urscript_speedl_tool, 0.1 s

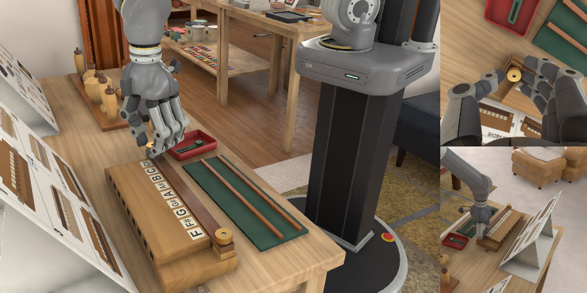R -139 396 752, -1 100 0, 83 1 -56, 32, tips 0 -28 176, 30 26 178, 0 26 178, -30 26 178. Camera 476, 1 48 88, 100 -1 0

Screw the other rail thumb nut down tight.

speedl(in_tool([0.000, 0.000, 0.000, -0.01, 0.00, -1.95]), a=5)
rq_move(203)
set_thumb([0.000, 0.000, 0.000])
set_index([0.000, 0.000, 0.000])
set_middle([0.000, 0.000, 0.000])
set_ring([0.000, 0.000, 0.000])
